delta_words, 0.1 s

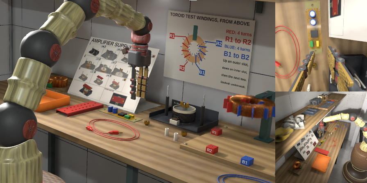R 27 479 1806, 0 100 0, 65 0 76, 36. Base. Camera 585, 1 25 97, 100 -6 0

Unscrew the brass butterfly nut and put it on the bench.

R right 62 up 4 near 18 tipaway 0 B500500500
